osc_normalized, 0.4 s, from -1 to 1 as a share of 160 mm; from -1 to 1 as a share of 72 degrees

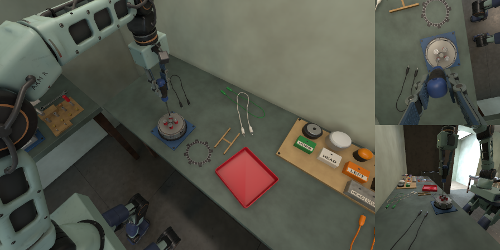R 556 135 256, 0 -1 -100, -100 -6 1, 31. Base. Camera 316 -253 689, 35 41 -84, 66 -75 -9

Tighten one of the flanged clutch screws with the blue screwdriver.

[-0.014, 0.004, 0.001, 0.004, 0.002, 0.709, 0.67, 0.000, 0.000, 0.000]
